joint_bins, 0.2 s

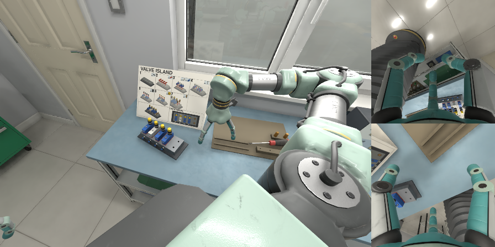R joints 89 83 -94 129 -126 104 42, 335 -397 923, 1 0 -100, -88 48 -1, 142, tips 0 -80 147, 70 40 147, -70 40 147. L joints 87 62 -83 126 -128 117 55, 391 290 960, 0 1 -100, 86 51 0, 41, tips 0 28 146, 25 -14 147, -25 -15 147. Torso joints 357. Base. Head -38 46. Camera 88 -50 1393, 55 -43 -72, -61 -79 0

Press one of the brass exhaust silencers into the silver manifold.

128 128 128 128 128 128 128 255 128 128 128 128 128 128 128 128 128 128 128 128 128 128 128 128 75 128 128 128 128 128 128 128 128 128 128 128 128 128 128 128
